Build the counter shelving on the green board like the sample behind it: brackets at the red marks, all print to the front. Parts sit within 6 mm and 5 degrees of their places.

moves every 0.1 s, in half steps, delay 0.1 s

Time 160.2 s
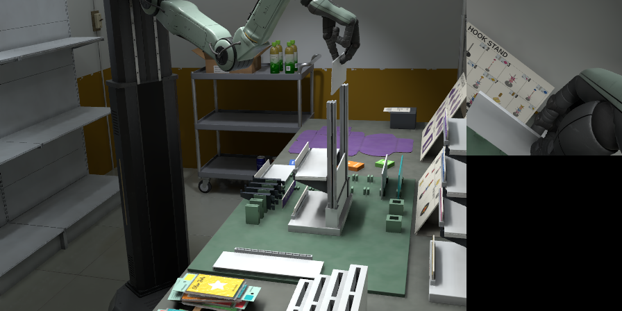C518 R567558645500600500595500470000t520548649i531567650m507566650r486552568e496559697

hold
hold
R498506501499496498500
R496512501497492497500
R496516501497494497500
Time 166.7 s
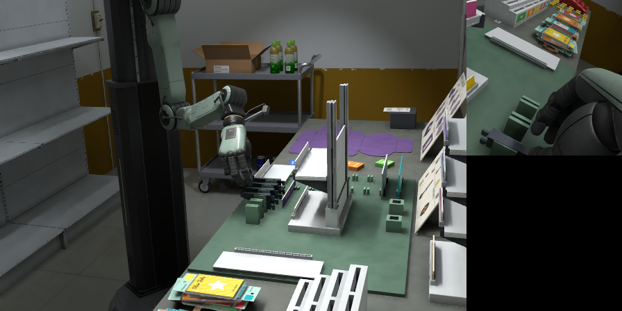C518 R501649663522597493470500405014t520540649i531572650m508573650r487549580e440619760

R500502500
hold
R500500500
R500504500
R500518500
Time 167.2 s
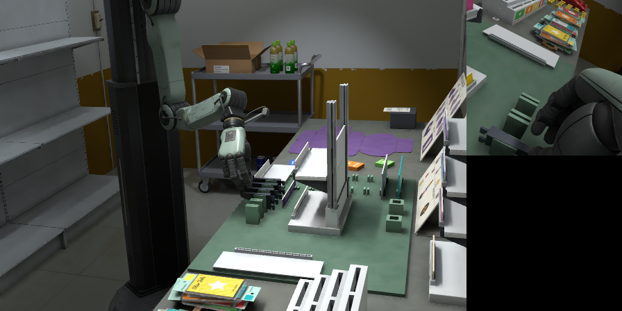C518 R501650663521597493470500405014t520540649i531572650m508573650r487549580e440619760

R500534500
R502538499
R500534500
R500526500
R500516500t500501500i500499500m500499500
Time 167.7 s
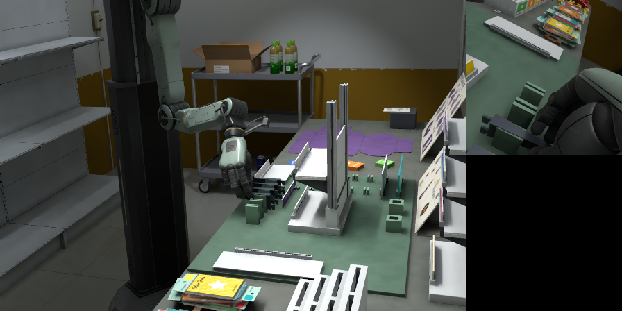C518 R501659663521597493470500405014t520540649i531572650m508573650r487549580e439620762

R500508500t500504500i500495500m500495500
R500504500t500504500
R500502500t500504500i500495500m500495500
Rt500504500i500495500m500495500
Rt500504500i500495500m500495500
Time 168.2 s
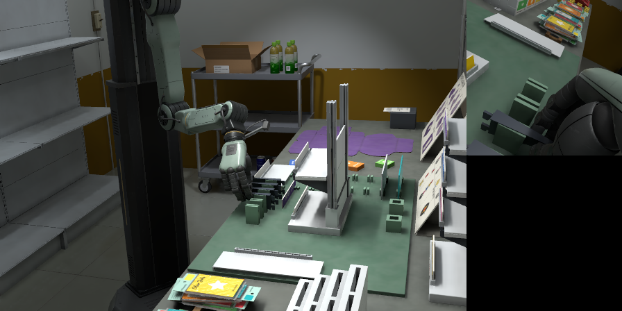C518 R501660663521597493470500405003t520545649i531566650m508567650r487549580e439620762

Rt500504500i499496500m500495500
Rt500503499i499498499m500499499
Rt501509497i498495498m500497498r500500497
R500496500t501514494i498493496m500495496r500500496
R500474500t501514495i498492497
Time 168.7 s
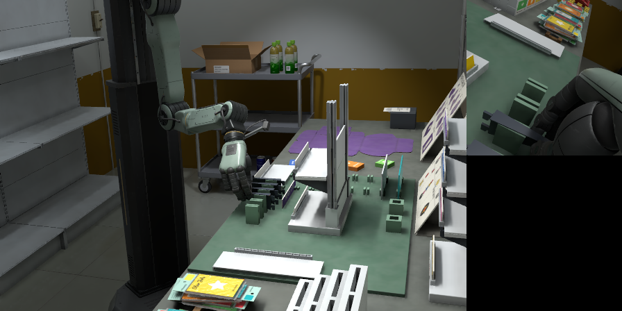C518 R501660663521597493470500405000t520547648i531564650m508564649r487549577e439620762

R500448500t501514495i498491497m499493497r500500497
R500426500r500500497
R501418497r500500497
R503428491m500494497r500501497
R507440477t502515495i499493497r500501497
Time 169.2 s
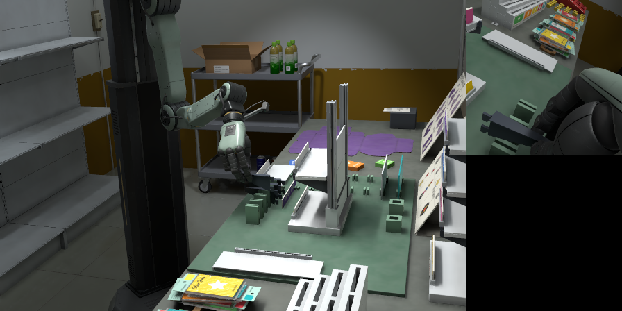C518 R501641662522597493470500405000t519547648i530564650m508564649r487549573e443619758

R511440450
R513434430r500501497
R514430422500498500500
R515430419
R525432422r500501498
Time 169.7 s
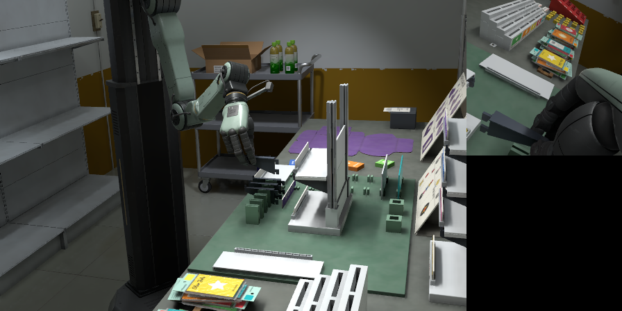C518 R505623644521597493470500404000t520547648i531564650m508564649r486551569e455613738

R542436429
R559448443
R575464458
R575476473
R568482482
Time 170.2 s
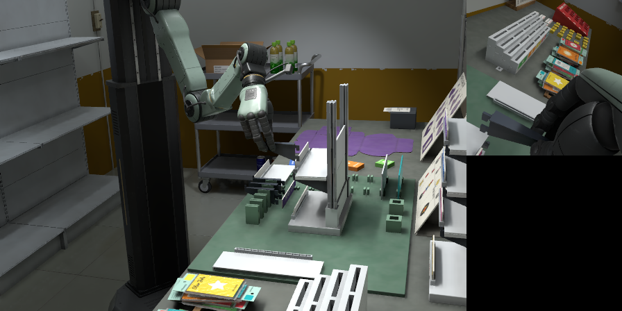C518 R521611629521598494471500404000t520547648i531564650m508564649r486551567e470602721

R554488484499500498500
R544494487
R531498492
R520498496
R509498497
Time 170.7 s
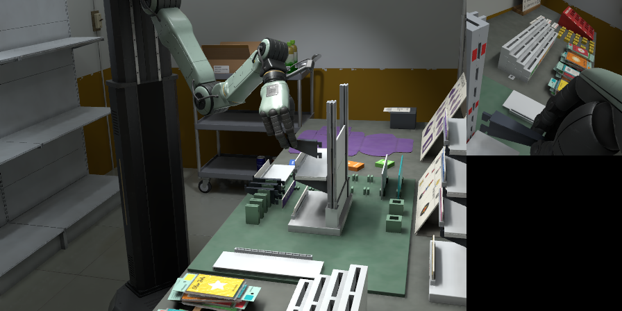C518 R532609626522597494471500404000t520547648i531564650m508564649r486551567e476596717

R502500499
hold
hold
R506500498495502497500
R513500496492506496500
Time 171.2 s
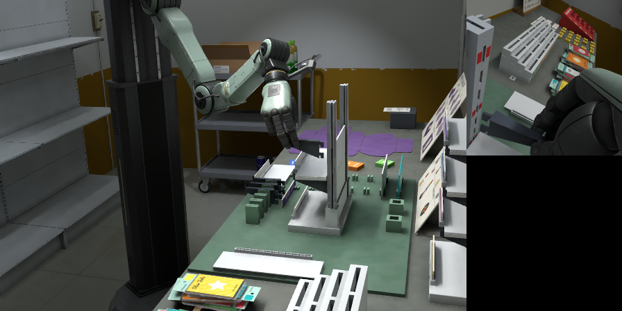C518 R533609625523597491469498405000t520547648i531564650m508564649r486551567e477597718

R518500496
R518500496
R513500496501500502500
R509500497501500504500
R506498498
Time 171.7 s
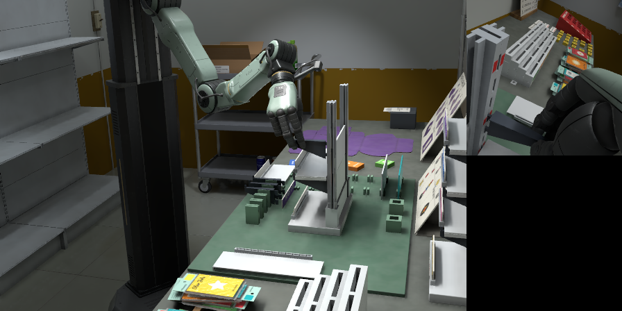C518 R537609624522597490468498405000t520547648i531564650m508564649r486551567e479595717

hold
hold
hold
R500502500501498502500t503521492i497489496m499491496
R502504499502498506500t503524491m499489495
R504504499503500508500i497488495
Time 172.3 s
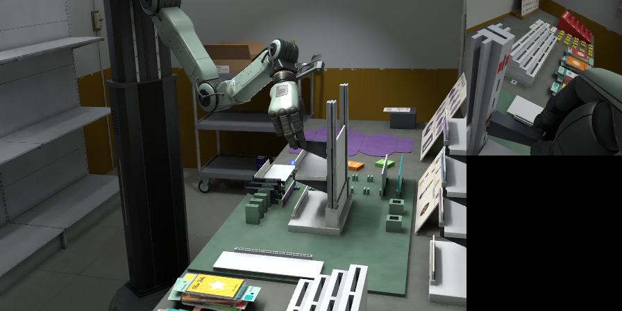C518 R537610624520598491469498405000t520547648i531564650m509564650r486551567e480594717

R504504499503500508500
R502506499503500509500t503523490m498489494
R500506500503500509500
R500506500503500508500
R501504502502500506500
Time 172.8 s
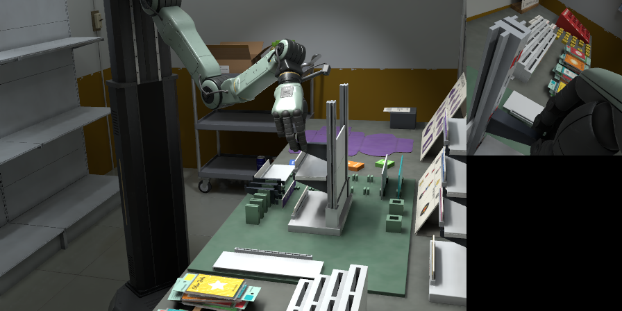C518 R538611624512599494469498405000t520547648i531563650m508564650r486551567e483591715

R501502502501500504500
hold
hold
Rt502518494i498491497m499491496
Rt501506498i499497499m500497499
Rt500499500i500501500m500501500
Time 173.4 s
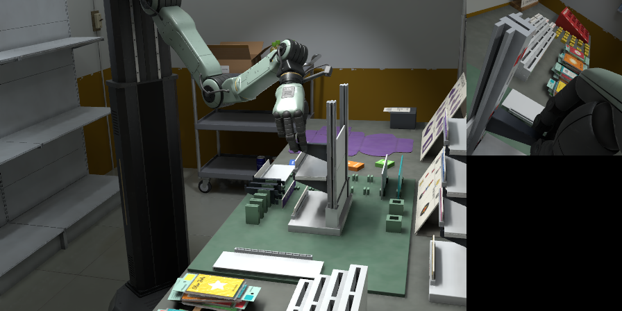C518 R538611624511599494469498405000t520547648i531564650m507564650r486551567e483591715

hold
Ri500501500
Rt500500499m500501500
Rt500498500i500503500m500503500
Rt500493500i500509500m500508499r500499504
Ri499507499m500506499r500499506
Rt500496500i499504500r500499506
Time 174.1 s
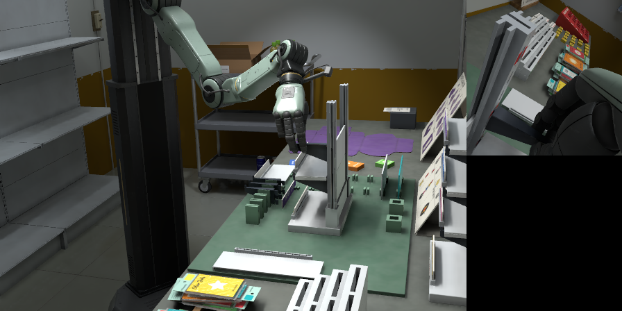C518 R538612624510599494469498405011t520541648i531571650m508571650r487551569e483591715

R500494500t499500500r500499507
R496474501r500499506
R492450503r500499505
R487432504
R482428510r500499501
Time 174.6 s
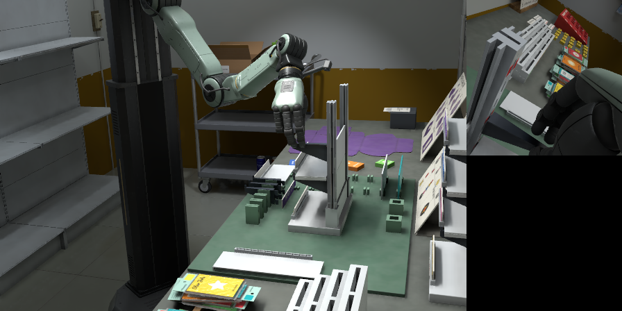C518 R537604624511599494469498405014t519540648i530573650m508573649r487549579e484589713

R476456523
R470498537
R464540552
R461564561499500496500
R458576564499500490500
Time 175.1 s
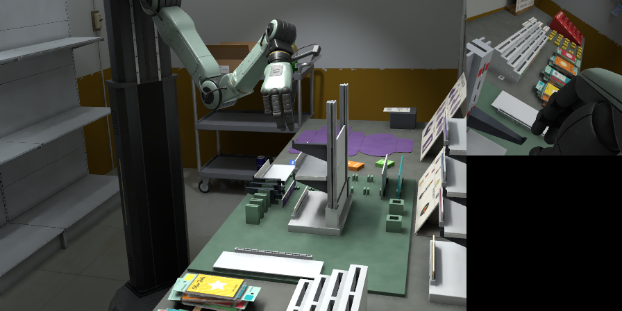C518 R529602634511599494469497405014t519540648i530573650m508573649r487548579e478598721

R456576563497498486500
R456574563497498484500
R458574563498500482500
R458574563498500482500
R458574563496500482500
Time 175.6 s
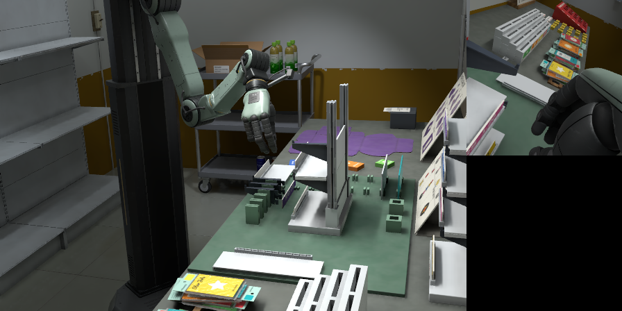C518 R517622652526596491469499405014t519540648i530573650m508573649r487548579e456615744

R459574560497500484500
R461572559497500484500
R465564554498500488500
R469556546
R477546537
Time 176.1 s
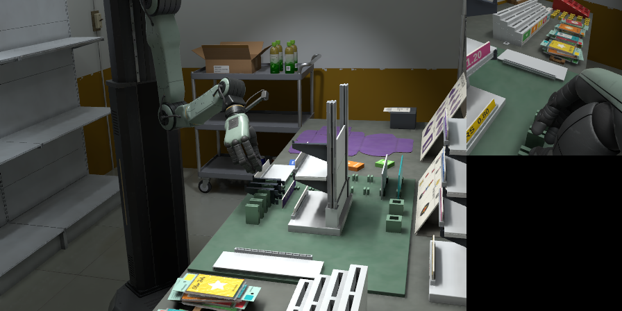C518 R507641668539591488470500405014t519540648i530573650m508573649r487548579e435620767

R482538529
R489528518
R494522508
R498514501
hold
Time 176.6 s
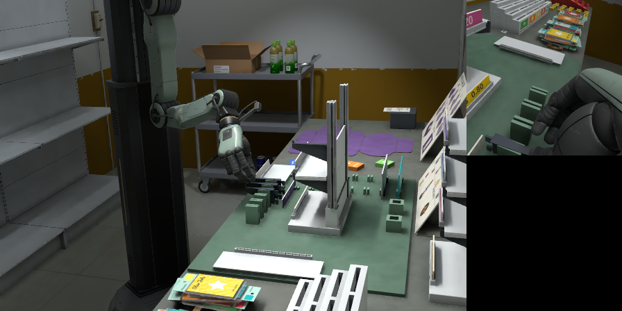C518 R504650674539591488470500405014t519540648i530573650m508573649r487548579e430620772

hold
R500516500
R500534500498500501500
R500538500
R500532500
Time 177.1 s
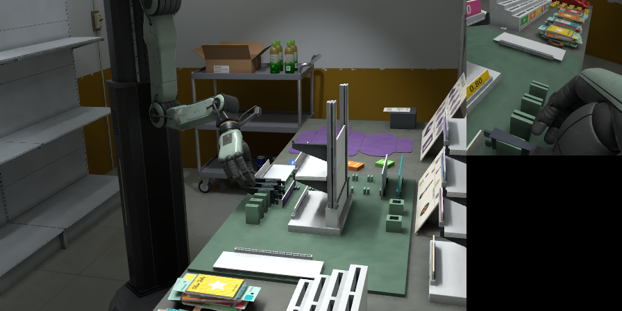C518 R504655673538592487470500405014t519540648i530573650m508573649r487548579e429620773

R500524500
R500516500i500498500
R500510500t500504501i500494500m501496501
hold
Rt500504500i500494500m500495500
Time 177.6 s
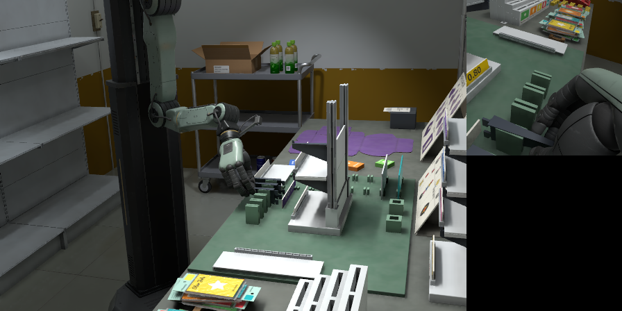C518 R504660673538591487470500405009t519541649i530569650m508571650r487548579e429620773

R500500500t500506500i500494500m500494500
Rt500506500m500494500
Rt500503500i500498499m500495500
Rt501506497i499495498m499498498
Rt501512495i498492497m499497497r500500497
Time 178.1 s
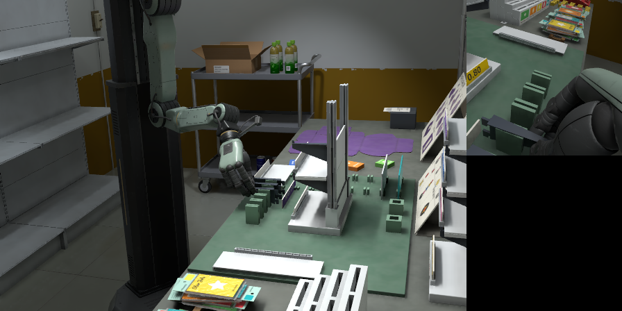C518 R504660673538591487470499405001t519545650i531565651m508564651r487548579e429620773

R500496500t502516494i498490497m499495496r500500496
R500476500
R500452500m500494497r500500497
R500432500i498491496r500500497
R503420503m500495498r500500497
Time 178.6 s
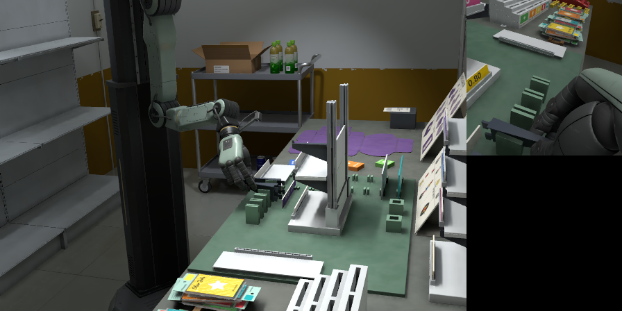C518 R504653673538591487470499405000t519546648i531563651m508564649r487548575e430620772

R515416512r500501497
R527416523r500501497
R538418532
R546420537m499494497r500501497
R551420540502498499500
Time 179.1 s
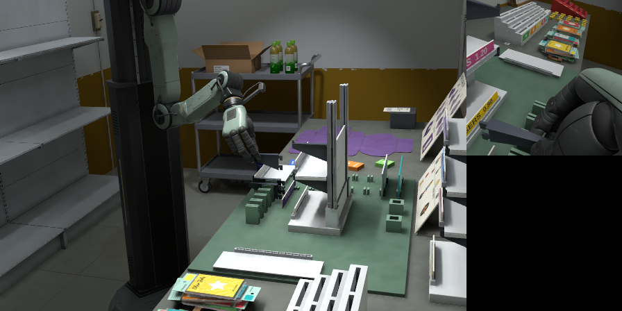C518 R512627680538591487469499405000t519547648i531563650m508565649r487550570e437620765

R556422536
R566432527r500502499
R579442516
R585460501
R583478489
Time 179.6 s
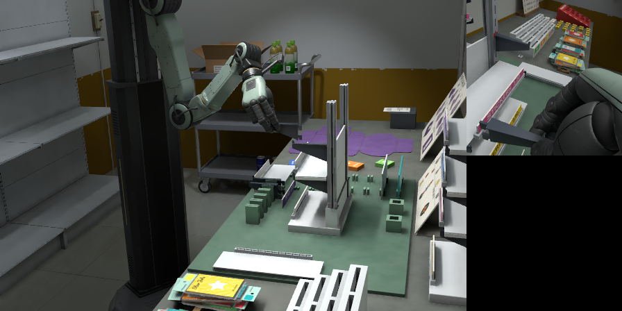C518 R529611686539591487470499405000t519547648i531563650m508565649r487552568e458616755

R573492484
R561496482499500498500
R550498486
R539500489
R527500491
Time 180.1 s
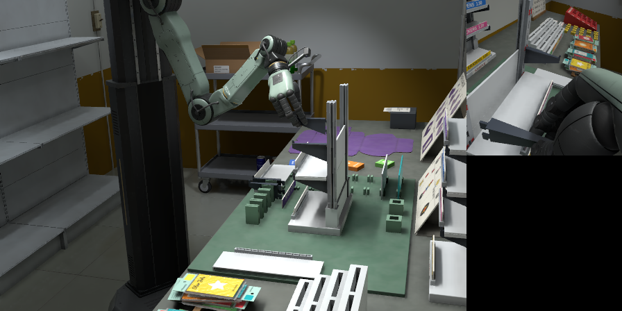C518 R546609682539591488470500405000t519547648i531563650m508565649r487552568e470612749

R517498494
hold
hold
hold
R500500500
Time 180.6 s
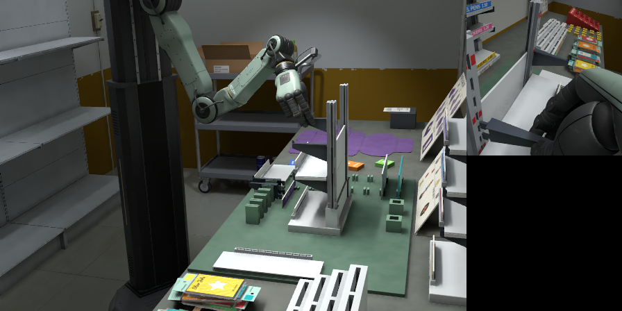C518 R550609681539591487470500405000t519547648i531563650m508565649r487552568e472611749

R501500497
R504500494503504497500
R508500493507510496500
R513500494508510497500
R516502492
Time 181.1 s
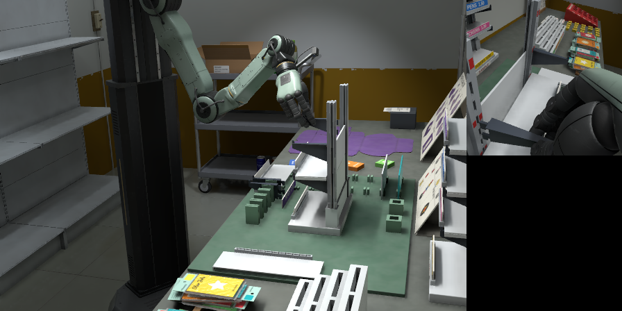C518 R551609680540591489466504406000t519547648i531563650m508565649r487552568e474610747

R517500494503502501500
R515498495
hold
R502500499
hold
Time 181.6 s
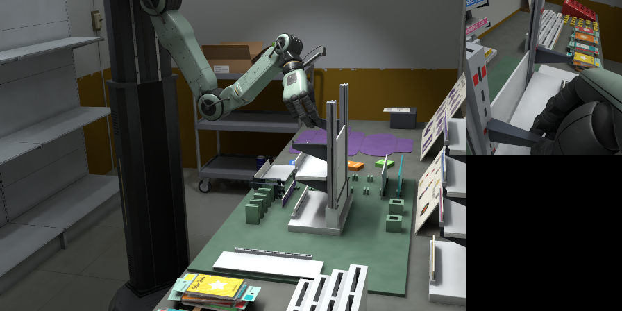C518 R555609679540591490464505407000t519547648i531563650m508565649r487552568e477608746

hold
R500500500501500504500t503522491i497489495m499491496
R502502499500500506500t504525490i497488495m499490495
R502502499500500506500i497487495
R500502500502500506500
R500504500503500508500
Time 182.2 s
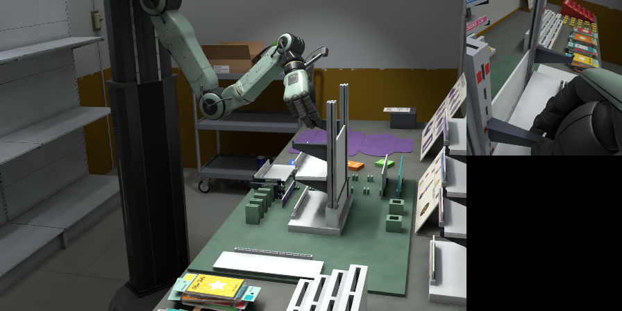C518 R555610678536593490464504407000t519547648i532563650m508565649r487552568e479607745

R502504499503500508500
R503504501503500508500
R500506500503500508500
R500506500502500506500
R500504500502500506500
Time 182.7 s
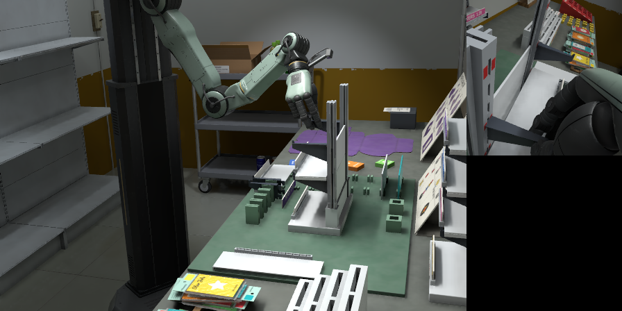C518 R555611678530595492464504407000t519547648i532562650m508565650r487552568e481605744

hold
hold
hold
hold
Rt503524491
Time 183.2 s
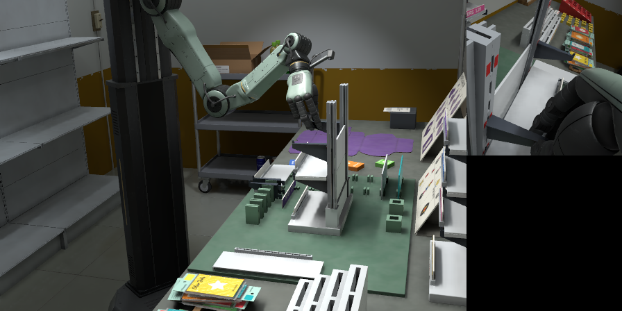C518 R555611679528596493463504407000t519547648i532562650m508565650r487552568e482605744

Rt502512496i498494498m500495498
Rt500499500i499500500m500499500
Ri500501500m500501500
hold
Rt500500499i500501500m500501500
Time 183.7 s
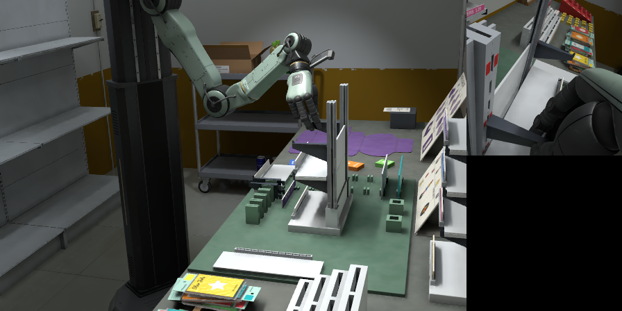C518 R555612679528596493463504407001t519545649i532564650m508566650r487552568e482605744

Rt500499500i500501500m500502500
Rt500495500i500507500m500505500r500499501
Rt500494500i500509499m500506499r500498506
Rt500496500i499507500m500504500
Rr500499507
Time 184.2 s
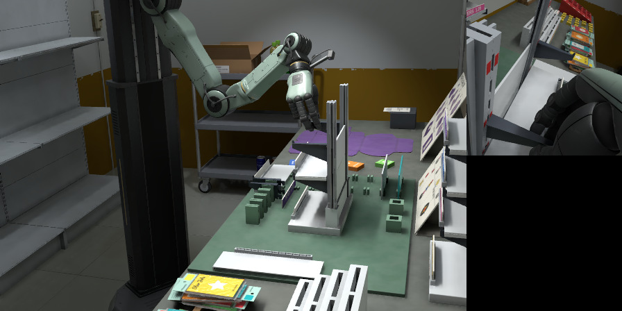C518 R555612679528596493463504407014t519539648i531572650m508572650r487550572e482605744

Rr500499506
Rr500499505
R498486501r500499503
R494462502
R491442503500498500500
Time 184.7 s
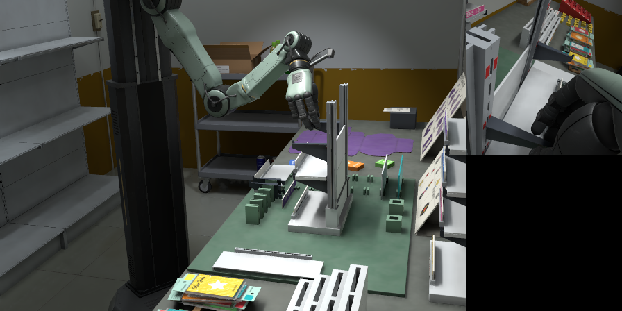C518 R554608679528596493463504407015t519539649i531573650m508573650r487548579e483604743

R487432504m500501500
R480452502499490503500t500496500i500504500m500504500
R473486501497480505500t500493500i500507500m500508500
R465522503498468507500t500490500i500510500m500510500
R461550511496456508500t501489500i500511500m500511500
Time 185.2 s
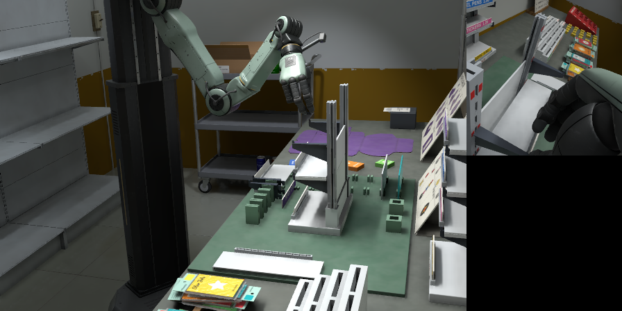C518 R548600680526596496478501402028t519533649i531580650m508580650r487548579e481605742

R463566527496452508500t501489500i500511500m500511500
R469564546494452508500t500489500i500511500m500511500
R475562557494450508500t500489500i500510500m500510500
R478562562496450508500t500489500i500510500m500510500
R478562562496452508500t500489500i500511500m500511500
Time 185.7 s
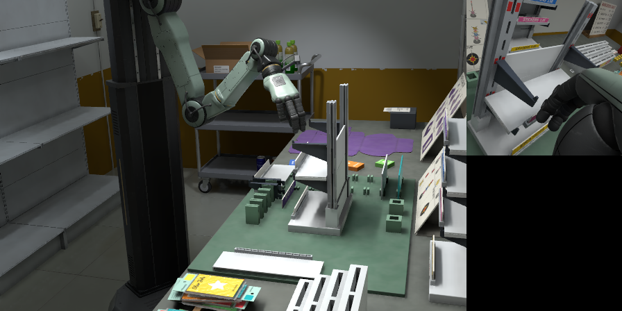C518 R539618693518598502526497404063t519515649i531597650m508597650r487548579e458616754

R476560561494450508500t500489500i500511500m500511500
R476560563496450508500t500489500i500511500m500511500
R478562562496452508500t500489500i500511500m500511500
R478562562496452508500t500489500i500510500m500510500
R477562564496450508500t500493500
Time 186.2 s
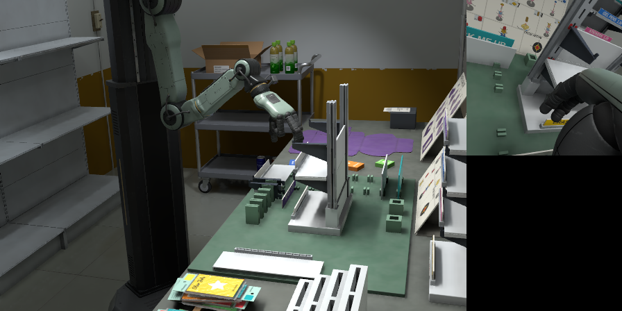C518 R533635710508600503568496427099t519498649i531616650m508615650r487548579e438620765

R478558560496452508500
R480554555496456508500
R483548550498462507500
R485542545498466507500
R489536535499472504500
